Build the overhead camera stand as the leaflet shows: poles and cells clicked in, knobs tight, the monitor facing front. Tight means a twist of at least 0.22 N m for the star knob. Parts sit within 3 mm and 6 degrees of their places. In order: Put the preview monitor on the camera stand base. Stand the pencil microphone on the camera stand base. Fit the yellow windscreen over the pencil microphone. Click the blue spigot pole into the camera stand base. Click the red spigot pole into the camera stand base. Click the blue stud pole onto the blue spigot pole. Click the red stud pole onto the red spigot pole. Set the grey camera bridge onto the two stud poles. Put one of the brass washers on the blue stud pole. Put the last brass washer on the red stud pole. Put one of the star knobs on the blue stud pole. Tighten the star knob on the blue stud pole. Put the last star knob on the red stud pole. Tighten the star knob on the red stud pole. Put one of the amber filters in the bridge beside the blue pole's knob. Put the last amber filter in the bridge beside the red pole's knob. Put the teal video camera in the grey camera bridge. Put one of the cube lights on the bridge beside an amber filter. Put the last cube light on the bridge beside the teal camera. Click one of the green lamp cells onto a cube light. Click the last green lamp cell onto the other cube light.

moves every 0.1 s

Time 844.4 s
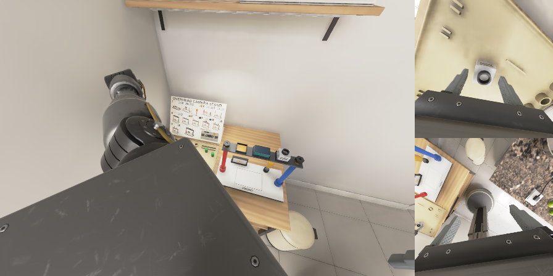C549 R585578238500600500554500416110e617499184 L431699370500600500487500599068e423566370 E558549

L500519499e508519501
L500516500
L499510499
hold
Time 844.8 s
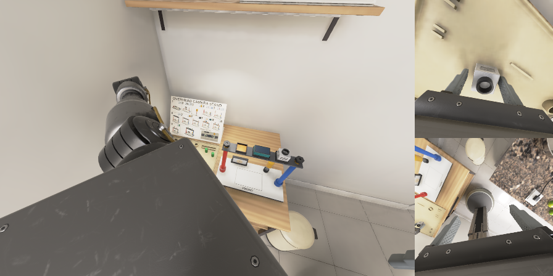C549 R585578238500600500554500416110e617499184 L431705370500600500487500599068e427572371 E558549

hold
L500499500500500500460
L500499500500500500460
L500500500500500500460
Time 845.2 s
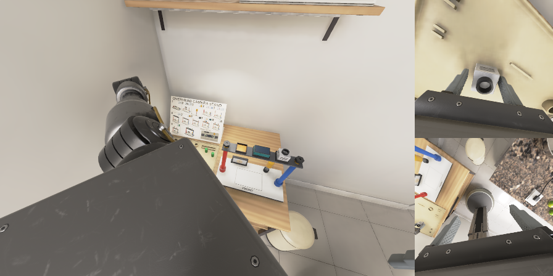C549 R585578238500600500554500416110e617499184 L431705370500600500487500599059e426572371 E558549

hold
L500500500500500500460
L500500500500500500490
L500499500500500500490
L500492500500500500490
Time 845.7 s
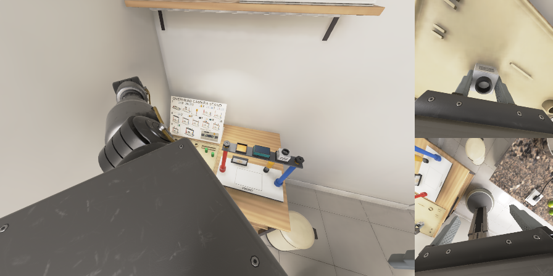C549 R585578238500600500554500416110e617499184 L431705370500600500487500599045e427572371 E558549

L500487500
L500489500
hold
hold
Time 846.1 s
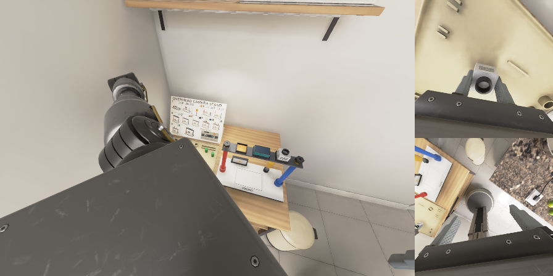C549 R585578238500600500554500416110e617499185 L431701370500600500487500599045e425569371 E558549

hold
hold
hold
hold
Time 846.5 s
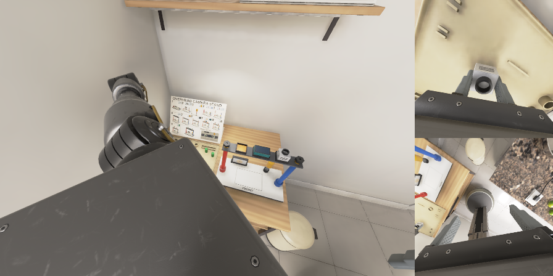C549 R585578238500600500554500416110e617499184 L431701370500600500487500599045e425569370 E558549

L503482498
L509465495500501500500
L522457489500502500500
L534461483500504500500
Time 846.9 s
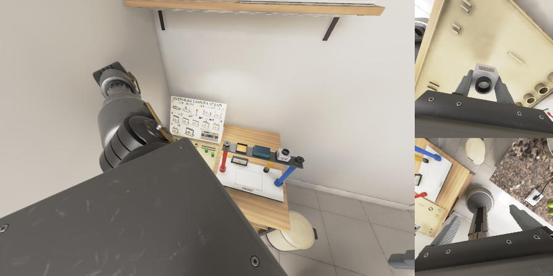C549 R585578238500600500554500416110e617499184 L437688367500600500489500599045e419560368 E558549

L543464480500504500500
L547468478499505500500
L548470478499505500500
L548470478500505500500
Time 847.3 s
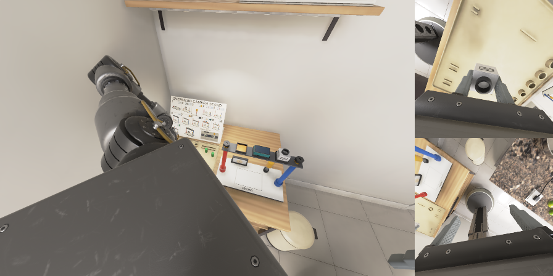C549 R585578238500600500554500416110e617499184 L456675358500600500496500600045e417556368 E558549

L547469479500504500500
L547468481499504500500
L547466484499505500500
L547466487500505500500
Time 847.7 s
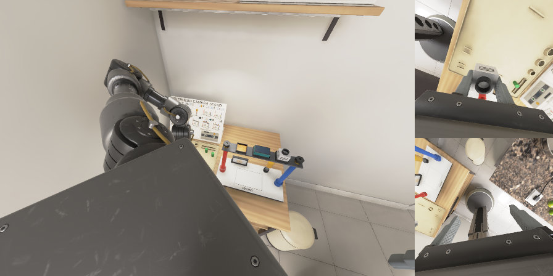C549 R585578238500600500554500416110e617499185 L475661351501600500502500600045e425559372 E558549

L548465490500505500500
L547463493500505500500e548507518
L546462496500505501500e553498518
L546461498500505501500e553486517
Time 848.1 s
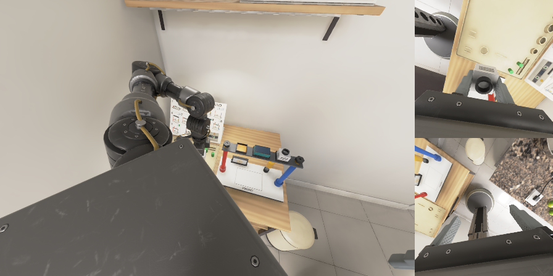C549 R585578238500600500554500416110e617499184 L494646349501600500510500600045e442562379 E558549

L545460500500504501500e552477513
Re500499501 L544459503500504500500e547468509
L543459505500505500500e542463504
L543459506500505500500e537459502
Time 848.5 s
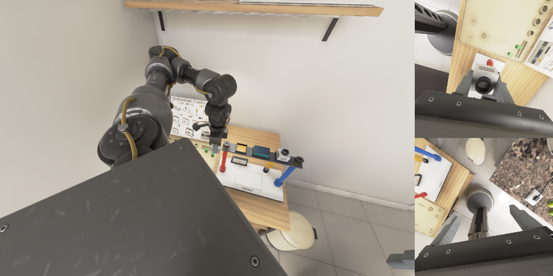C549 R585579238500600500554500416110e617499185 L512630350500600500516500599045e461551383 E558549

L543458506500505500500e536454497
L543460506500505500500e534452493
L545465506500505500500e535452489
L546475506500505500500e537456486
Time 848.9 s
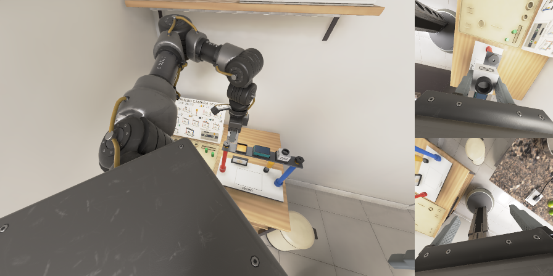C549 R585578238500600500554500416110e617499184 L530614353500600500523500597045e476531380 E558549

L542496507500504499500e537474487
L534518506500503499500e533496493
L522536504500502499500e526518500
L511542503e518530504
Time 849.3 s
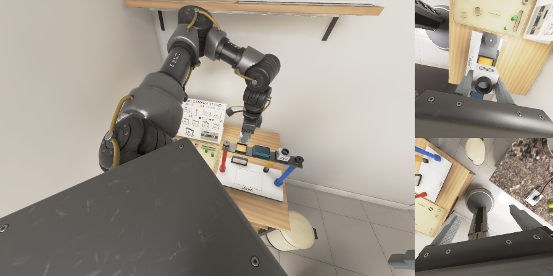C549 R585578238500600500554500416110e617499185 L542622355500600500527500596045e489527377 E558549

L503538501500501499500
L499527500
L498514498
hold
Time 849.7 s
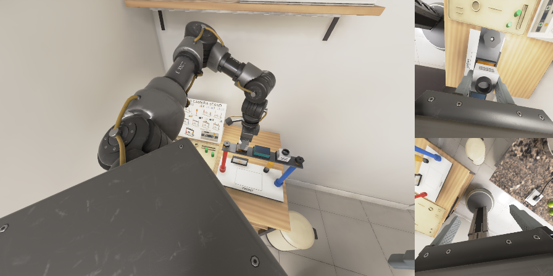C549 R585578237500600500554500416110e617499184 L543632355501600500528500596045e493536378 E558549

hold
L500500500
hold
L499504501
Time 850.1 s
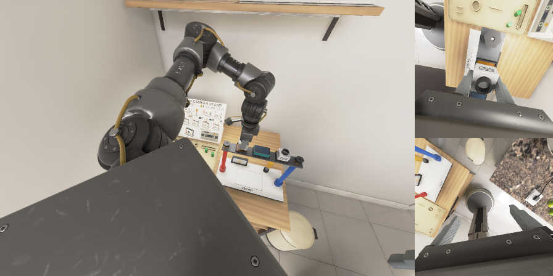C549 R585578238500600500554500416110e617499184 L543632355501600500528500596045e492536379 E558549

L499509501500500501500
L499513501
L500514501
L500511500
